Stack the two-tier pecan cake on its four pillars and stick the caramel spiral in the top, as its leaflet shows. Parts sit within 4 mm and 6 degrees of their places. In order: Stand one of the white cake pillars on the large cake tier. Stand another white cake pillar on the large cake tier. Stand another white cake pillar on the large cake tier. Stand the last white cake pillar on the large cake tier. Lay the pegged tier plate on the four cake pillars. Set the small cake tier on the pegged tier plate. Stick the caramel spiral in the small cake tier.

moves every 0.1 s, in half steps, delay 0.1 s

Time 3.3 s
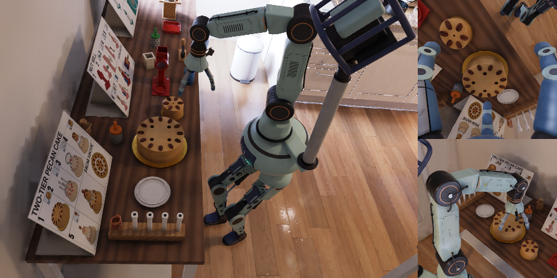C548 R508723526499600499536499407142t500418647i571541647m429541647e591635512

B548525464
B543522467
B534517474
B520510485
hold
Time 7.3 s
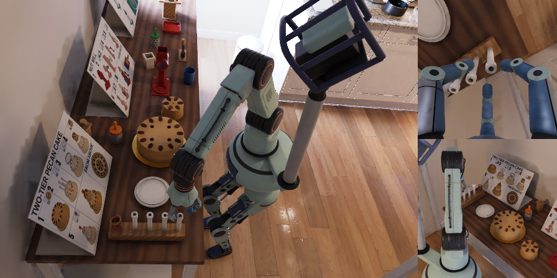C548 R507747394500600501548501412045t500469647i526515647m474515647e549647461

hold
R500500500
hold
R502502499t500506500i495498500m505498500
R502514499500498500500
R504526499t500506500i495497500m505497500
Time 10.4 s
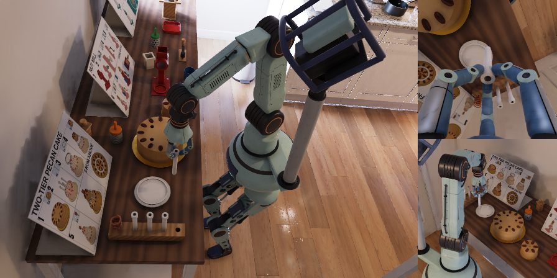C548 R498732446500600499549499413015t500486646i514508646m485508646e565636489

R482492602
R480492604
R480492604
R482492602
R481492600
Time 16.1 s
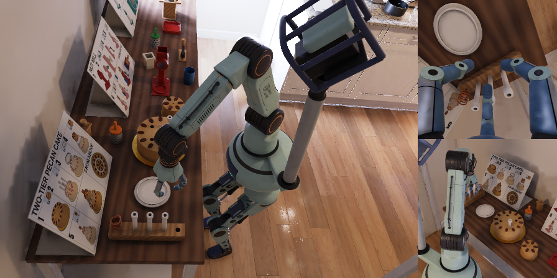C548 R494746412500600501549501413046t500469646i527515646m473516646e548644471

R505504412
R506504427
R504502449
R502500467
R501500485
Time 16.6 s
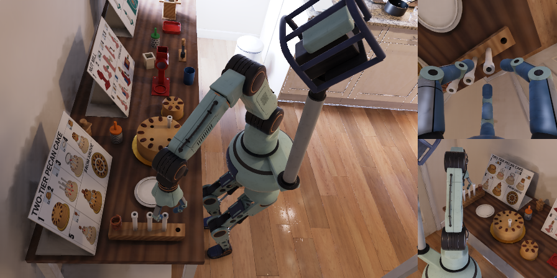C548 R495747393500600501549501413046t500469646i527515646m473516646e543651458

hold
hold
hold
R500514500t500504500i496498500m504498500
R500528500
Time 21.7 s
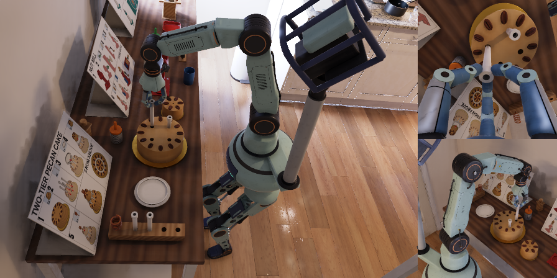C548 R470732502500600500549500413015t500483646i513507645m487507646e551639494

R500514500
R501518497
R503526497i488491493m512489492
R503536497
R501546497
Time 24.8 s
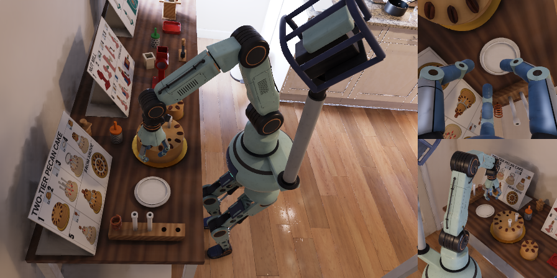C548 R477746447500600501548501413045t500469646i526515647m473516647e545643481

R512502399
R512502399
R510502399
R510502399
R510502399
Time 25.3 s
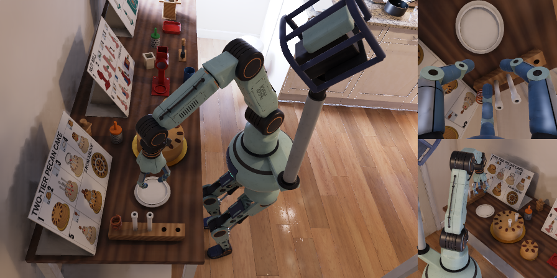C548 R480746419500600501548501413045t500469646i526515647m473516647e541648469

R512502403
R510502415
R507502431
R506502450
R505500468
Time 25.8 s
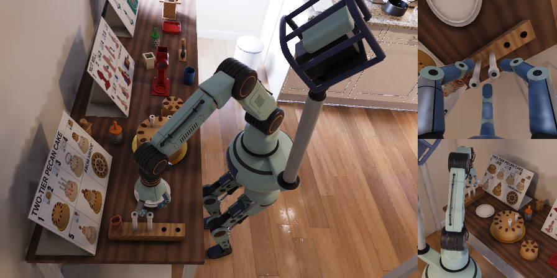C548 R482747395500600501549501413045t500469646i526515647m473516647e537656456

R502500484
hold
hold
hold
R498512501t500504501i495497500m505497500
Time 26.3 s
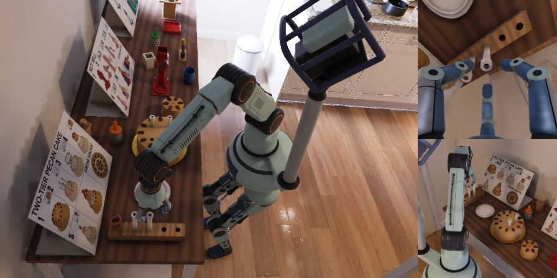C548 R483747391500600500549500413045t500469646i526515647m473516647e537657454

R498526501
R498532501t500505500i495497499m505497499
R500530500t500506500i495497500m505497500
R500524500t500506500i495497500m505497500
R500516500t500505500i496498500
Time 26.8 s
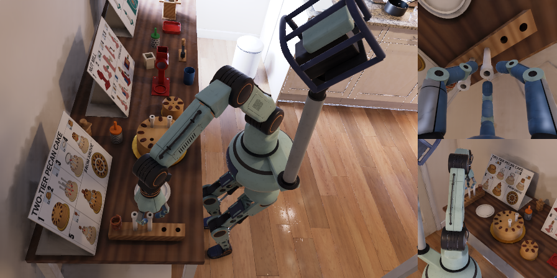C548 R483754391500600500549500413031t500476647i520511647m480512647e535659453

Rt500506500i495497500m505497500
Rt500506500i495497500m505497500
R500500500t500506500i495497500m505497500
Ri497499500m505497500
Rt500505497i493496496m506496496
R500496500t500510494i487493492m512492492
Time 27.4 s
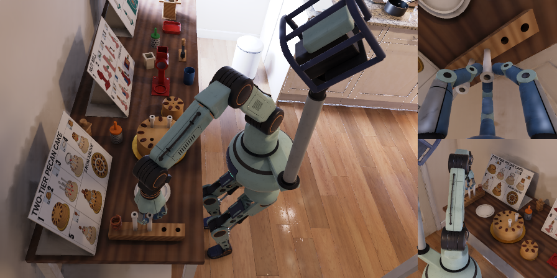C548 R482755391500600500549500413018t500483648i515509648m485509648e535659452

R500474500t500514493i482490489m517490489
R499446503i484490490
R501424514t500513494i485490491
R503416531
R505438562
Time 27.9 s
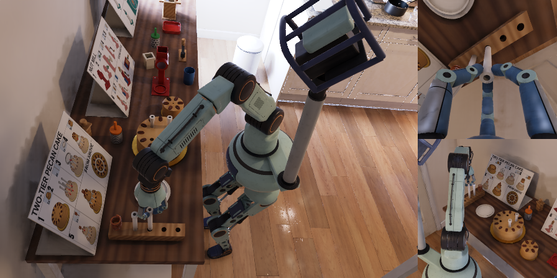C548 R482744392500600500549500413015t500484646i513508646m487508646e537656455

R507466590
R506478605
R508486609
R509490606
R507490607
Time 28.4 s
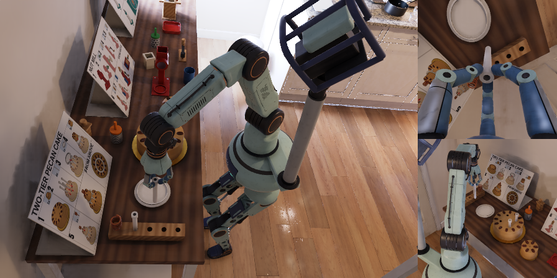C548 R484734415500600499549499413015t500484646i513508646m487508646e546645471

R507488607
R507490607
R507490607
R508490604m515490491
R507490607
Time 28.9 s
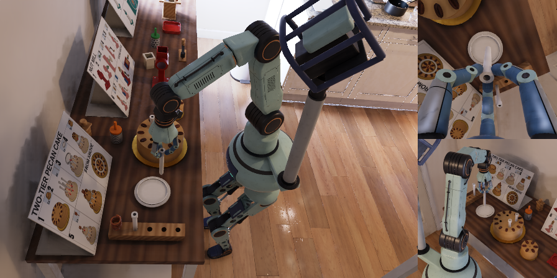C548 R487731445500600499549499413015t500484646i513508646m487508646e557638486

R506490605
R506488605
R508490604
R507494594
R505500580
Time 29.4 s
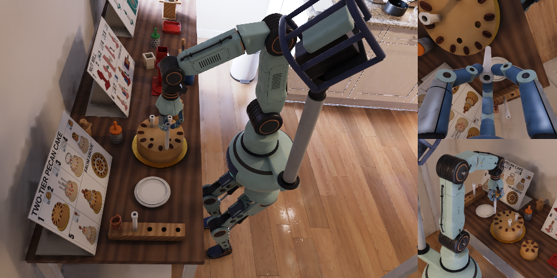C548 R489729473500600499549499413015t500484646i513508646m487508646e569635492

R502508555
R502516532
R499512513
hold
hold
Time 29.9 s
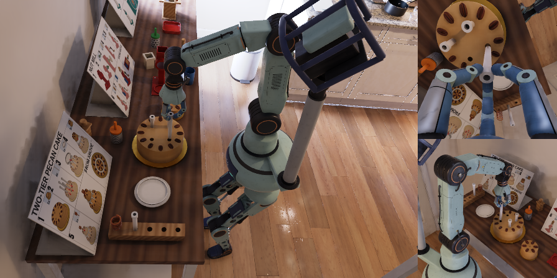C548 R490731486500600500549500413015t500484646i513508646m487508646e570635492

hold
R500508500
R500514500t500513493i486490491m514489491
R501516502
R500514500
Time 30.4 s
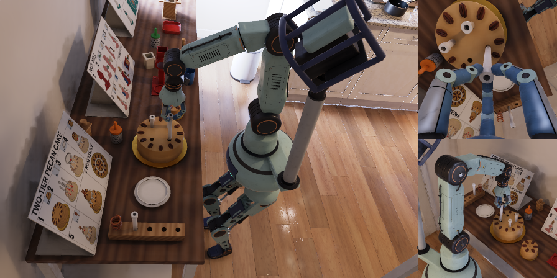C548 R490733486500600500549500413015t500484646i513508646m487508646e570635492

R500514500
R502518499
R501526497
R503536497
R503546497
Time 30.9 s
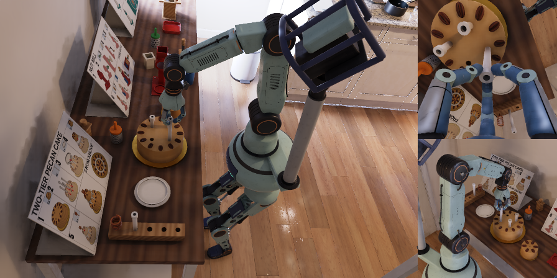C548 R490738486500600500548500413015t500484646i513507646m486508646e568635492

R501552497
R500552500
R502548499
R502534499
R502522499
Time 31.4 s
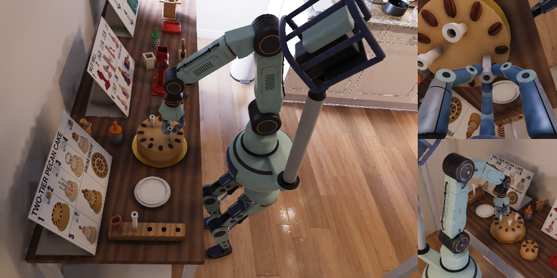C548 R491752486500600500548500413015t500484646i513507646m486508646e561637492

R500510500
hold
hold
Rt500510495i490492494m511492493
R500498500t500503498i496497498m504497498
R500496500t500499500i501501500m499501500
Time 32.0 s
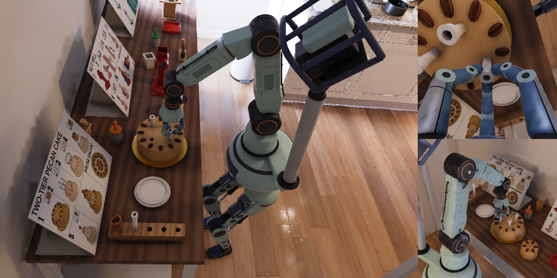C548 R490754486500600500548500413015t500484646i513507646m486508646e559637491

R499492498t500497500i502502500m497502500
R498474488t500496500i504503500m496503500
R494456474t500486500i513508500m487507500
R488460442t500485499i511507500m489506500
R481480413t500491500i508505500
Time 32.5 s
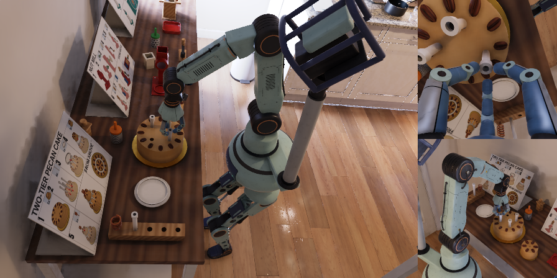C548 R490748483500600500548500412029t500476647i519511646m481511647e562636491

R477494397t500499500m497502500
R476500394
R478504393
R477504391
R477504391
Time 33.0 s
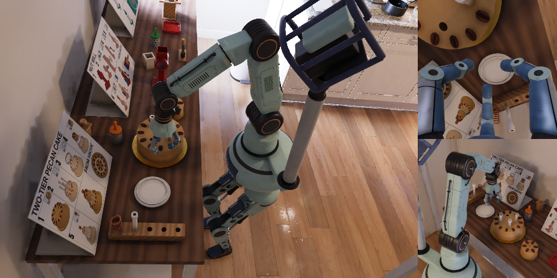C548 R484745457500600501549501413046t500468646i527516646m473515646e553639486

R477504391
R478504395
R478502395
R477502391
R477504391
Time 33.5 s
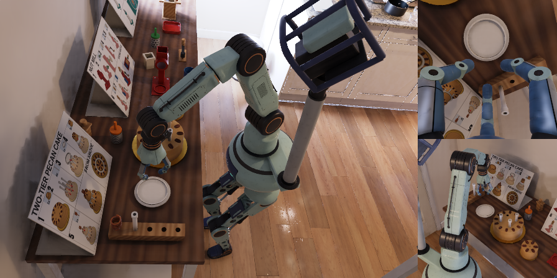C548 R478746427500600501549501413046t500469646i527516646m473515646e542646473

R476504394
R477504397
R482504408
R485502422
R486502443
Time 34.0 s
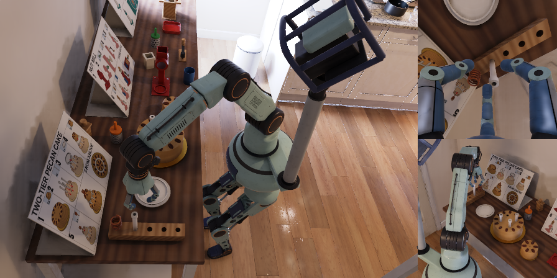C548 R472747399501600501549500413046t500469646i527516646m473515646e532659456

R492502462
R496500484
hold
R500500500
hold
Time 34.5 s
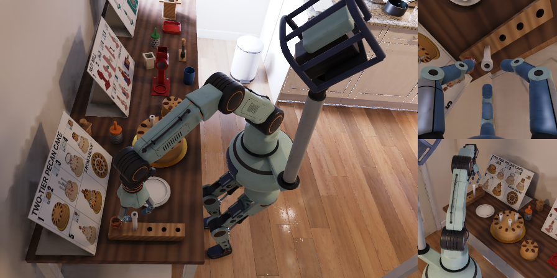C548 R470747390500600500549500413046t500469646i527516646m473515646e529665451

R500502500t500505500i496497500m504498500
R500514500
R500526500t500505500m504498500
R500530500t500505500i496498500m504498500
R500530500t500504500i496498500m504498500
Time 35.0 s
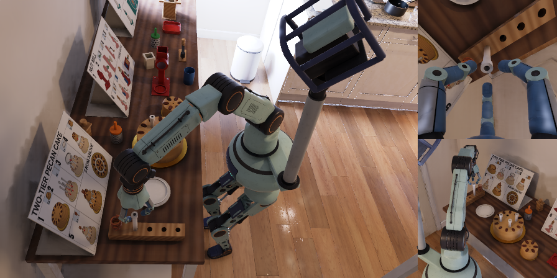C548 R470750390500600500549500413038t500473646i523513646m477514647e529665450

R500524500t500505500i496498500m504497500
R500516500t500505500i496498500m504497500
Rt500504500i496498500m504497500
Rt500505500i496498500m504498500
Rt500504500i496498500m504498500
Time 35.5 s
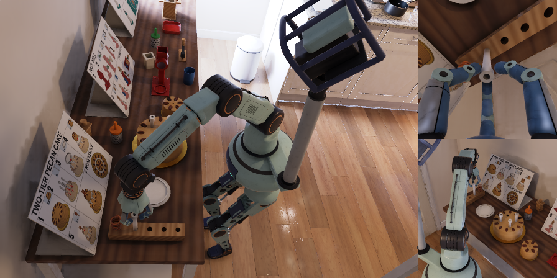C548 R470755390500600500549500413024t500481646i518510647m482510647e528667449

Rt500505500i496497500m505498500
Rt500501500i499499500m501500500
R500496500t500505497i494496496m507496496
R500474500t500509495i487493493m512492493
R499448503t500513493i483490490m516490490
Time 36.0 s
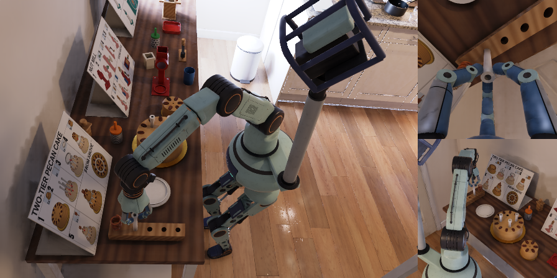C548 R470755390500600500549500413018t500484647i515509647m485509647e528666450

R499426513t500512494i484491491
R501418530i485491491
R502434559
R502464587
R501480603
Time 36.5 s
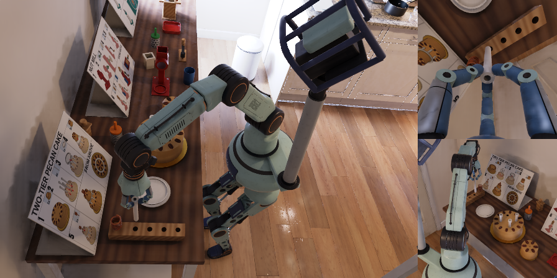C548 R470737397500600500549500413015t500485646i514508646m486508646e532659456

R501486607
R503488606
R502488604
R502488604
R502490604
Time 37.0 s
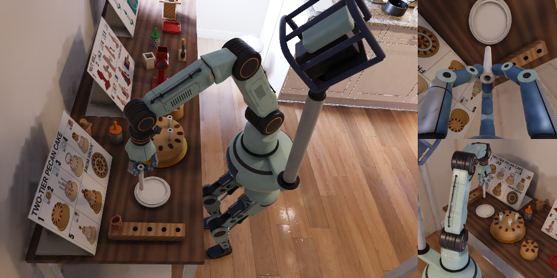C548 R471733426500600499549499413015t500485646i514508646m486508646e540647473

R502490604
R502490604i486491492
R502490604
R502488604
R502488604
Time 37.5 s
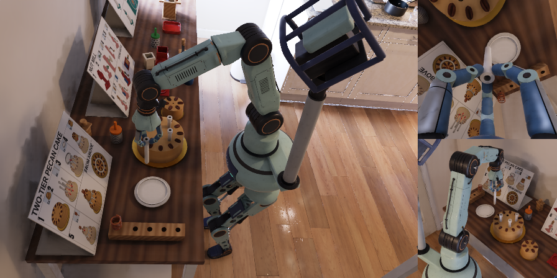C548 R471730455500600499549499413015t500485646i514508646m486508646e549641485

R501490603
R501494592
R501500575
R499510552
R499516530
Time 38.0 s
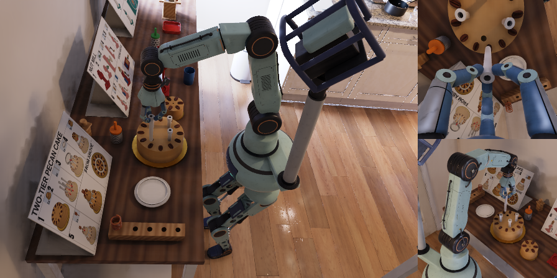C548 R472728480500600499549499413015t500485646i514508646m486508646e554638491

R501512513
hold
hold
R500506500
R498514501
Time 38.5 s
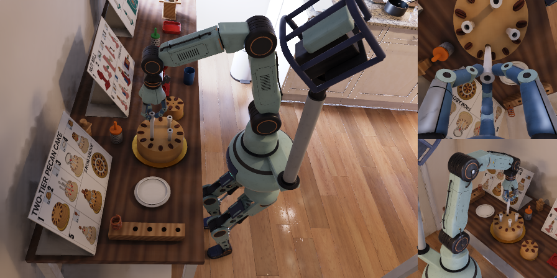C548 R472731484500600500549500413015t500485646i514508646m486508646e554638491

R498518501
R500516500
R502516499
R502516499
R502526499
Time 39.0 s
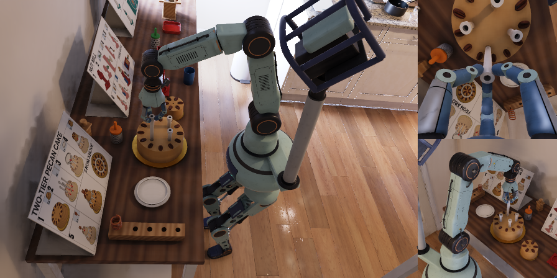C548 R472735485500600500549500413015t500485646i514508646m486508646e552639491

R501536497
R501546497
R502552499
R502552499
R500546500t500512494i487490492m514491492
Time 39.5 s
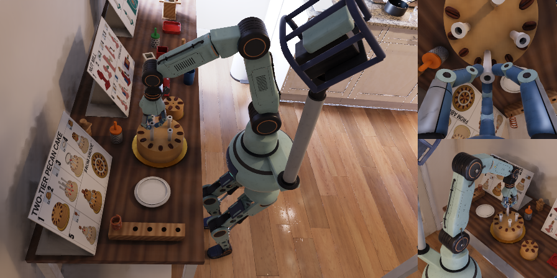C548 R472746484500600500548500413015t500485646i514508646m486508646e548640491

R500534500
R500522500
hold
R500504500
hold
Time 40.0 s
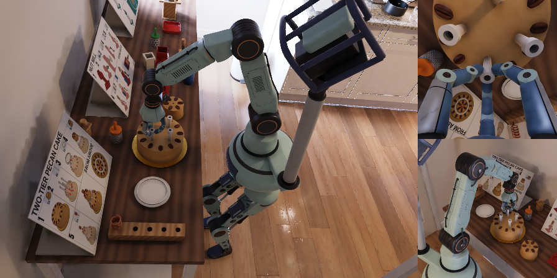C548 R472754484500600500548500413015t500485646i514508646m486508646e544642490

hold
R500498500t500509495i490493494m511493494
Rt500503498i496498498m504498498
R500496500t500499500i501501500m499501500
R501492497t500497500i503501500m497502500
R502474493t500495500i504502500m496502500
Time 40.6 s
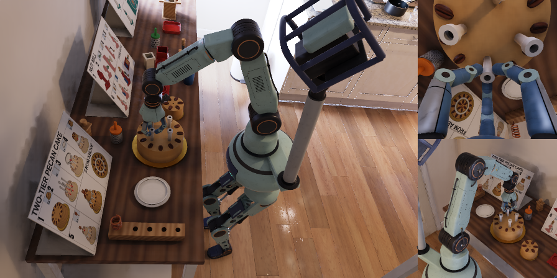C548 R472753484500600500548500413019t500483646i516509646m485509646e545642490

R504456481t500482500i515508500m486508500
R507458452t500469499i523514500m477514500
R510474425t500464500i530518501m470518501
R511490408t500465500i533520500m467519500
R514502402t500465500i534520499m466520499
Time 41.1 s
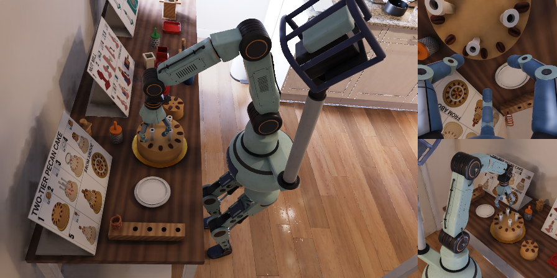C548 R474745472500600501548501413084t500447646i542524647m458524647e549640488

R514518404t500479501i523514499m476514499
R514536409t500490500i512507499
R511554418t500496500
R510566427t500497499
R510578438t500499499
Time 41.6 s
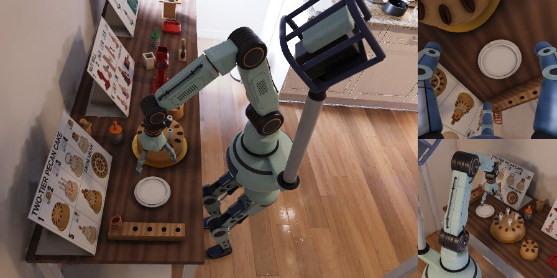C548 R478754447500600501548501413142t500418647i571541647m429541647e544643481

R508580450
R506574461
R505564470
R504544481
R502530489
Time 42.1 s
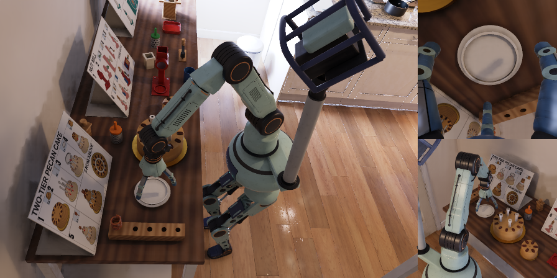C548 R479773436500600501548500412142t500418646i571541647m429541647e534651471

R500514494
hold
hold
hold
R502518499
R502534499
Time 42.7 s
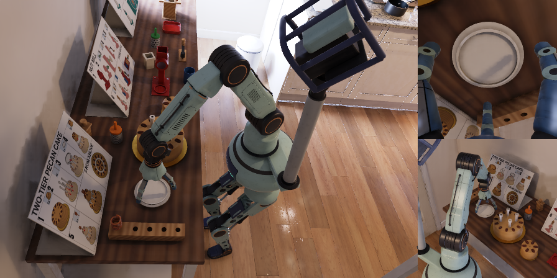C548 R479776434500600500548500412142t500418646i571541647m429541647e532653469

R501542497
R501538497
R502532499
R500522500
hold
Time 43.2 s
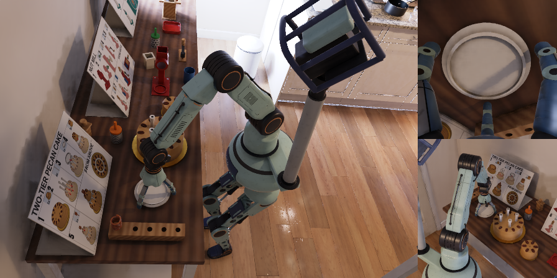C548 R480785434500600500548500412142t500418646i571541647m429541647e528657466

hold
R500500500
hold
Rt500505500i496497500m505497500
Rt500506500
Ri496498500
Rt500504500i497498499m503498499
